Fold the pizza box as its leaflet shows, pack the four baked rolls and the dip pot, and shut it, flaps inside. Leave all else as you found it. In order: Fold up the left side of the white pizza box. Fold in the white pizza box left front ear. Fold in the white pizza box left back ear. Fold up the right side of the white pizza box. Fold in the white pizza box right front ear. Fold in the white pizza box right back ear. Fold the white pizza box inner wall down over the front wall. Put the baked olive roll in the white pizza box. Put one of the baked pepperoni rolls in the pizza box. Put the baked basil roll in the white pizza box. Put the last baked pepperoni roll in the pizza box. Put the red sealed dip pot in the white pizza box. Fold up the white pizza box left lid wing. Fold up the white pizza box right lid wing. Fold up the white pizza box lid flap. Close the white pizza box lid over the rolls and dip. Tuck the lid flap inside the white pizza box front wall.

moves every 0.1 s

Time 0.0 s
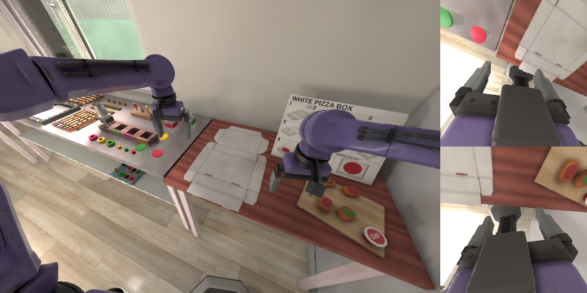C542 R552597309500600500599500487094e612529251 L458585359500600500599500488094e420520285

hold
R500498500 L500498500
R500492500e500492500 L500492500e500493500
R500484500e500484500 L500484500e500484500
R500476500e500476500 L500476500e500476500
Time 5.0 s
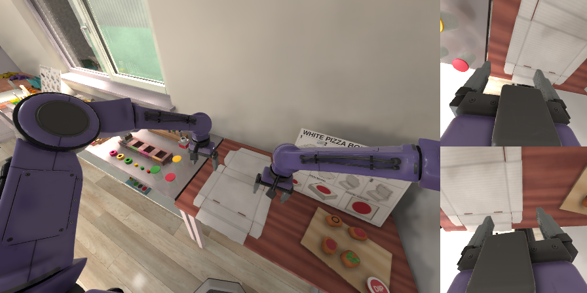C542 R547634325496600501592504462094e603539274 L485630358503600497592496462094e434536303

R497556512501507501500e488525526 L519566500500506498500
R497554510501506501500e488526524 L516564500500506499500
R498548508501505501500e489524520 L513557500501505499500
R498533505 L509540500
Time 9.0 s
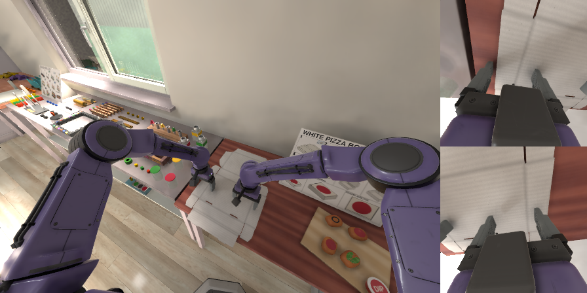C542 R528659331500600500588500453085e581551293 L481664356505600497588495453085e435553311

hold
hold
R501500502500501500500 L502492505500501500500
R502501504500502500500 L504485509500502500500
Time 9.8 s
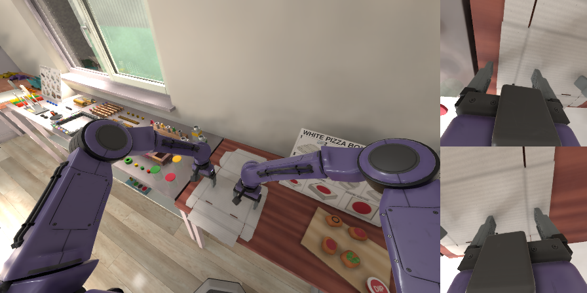C542 R529662332499600500587501451085e581552294 L482661359505600498587495452085e436552311

R500520500e497515506 L501517500
R500520500 L501514499
R499515500 L503507498
R500514500500500500500 L505504497
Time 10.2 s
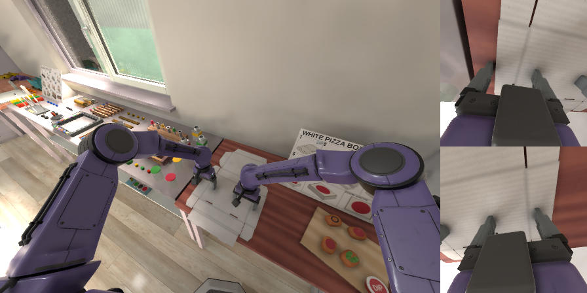C542 R529665334500600501587500451086e581556296 L483666359505600498587495452085e438556314

L507503498
L508502499
L507501499
L507498499
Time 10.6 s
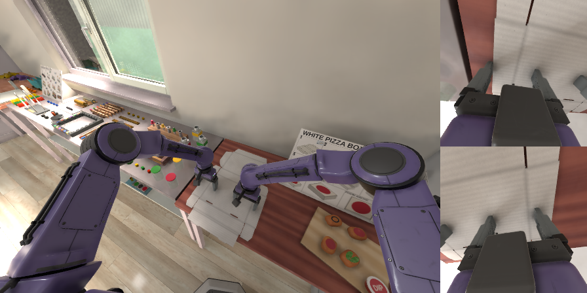C542 R530665334500600501587500451086e581556296 L484666358503600499587496452086e440555313

L507494499
L508489499498501498500
L510485498497500496500
L512482496497500495500
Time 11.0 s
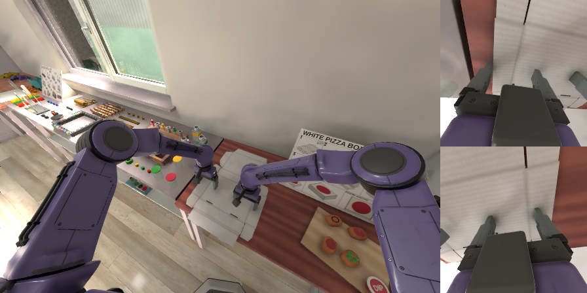C542 R530665333500600501587500451086e581556296 L485661358505600498587495452086e439553313

L516480494497500494500
L519480492496501494500
L523484490496500493500e492498499
L525490489495500493500
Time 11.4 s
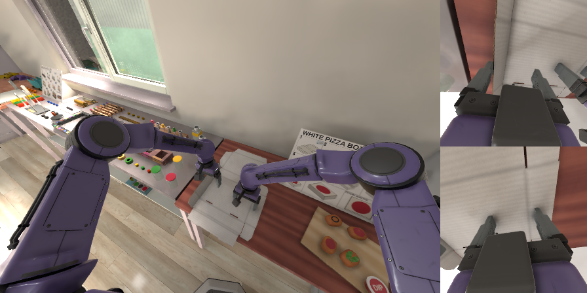C542 R530665334500600501587500451086e581556296 L490654355510599495587489452085e437550312

L526496489495500492500
L527502489495500492500
L525510490496500492500
L523515491496500492500
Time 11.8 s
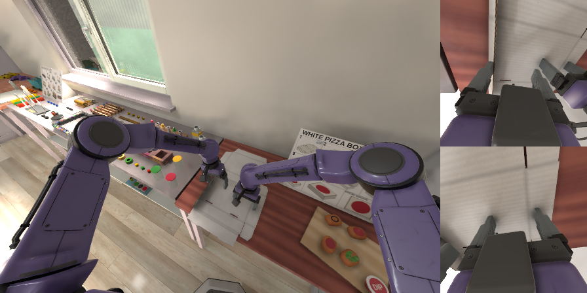C542 R529665334500600501587500451086e581556297 L498652351517598491586481453084e437550312

L517520494496501493500
L511522497
L505519500498501496500
L504514500
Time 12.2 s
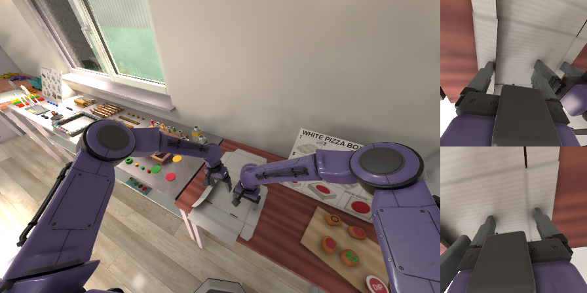C542 R529665334500600501587500451086e581556297 L502656349521597489585477453085e438554313

L503513501
hold
hold
hold
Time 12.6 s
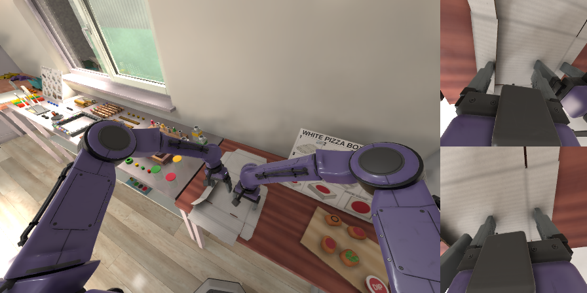C542 R529665334500600501587500451086e580556297 L502657349521597489585476453084e438554314

hold
L501510502
hold
hold
